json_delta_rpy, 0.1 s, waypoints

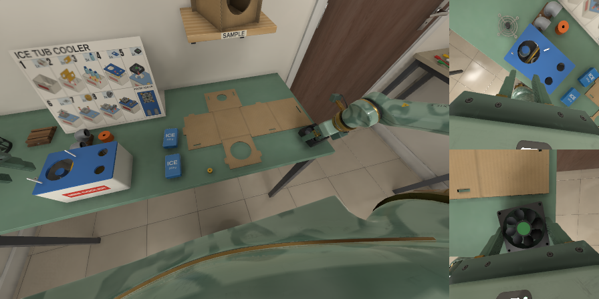R 397 -468 33, 34 4 -94, 14 -99 0, 80. L 399 387 211, 27 12 -95, 41 -91 0, 34. Base. Camera 148 -19 518, 50 -15 -85, -28 -96 0

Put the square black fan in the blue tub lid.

{"right": {"position": {"x": 17.5, "y": 47.1, "z": 50.8}, "rotation": {"roll": 0.0, "pitch": -0.1, "yaw": 0.6}, "grip": 0.66}, "left": {"position": {"x": -0.3, "y": 0.3, "z": 0.0}}, "base": {"forward": -0.1, "left": -0.7, "turn_left": 0.0}}
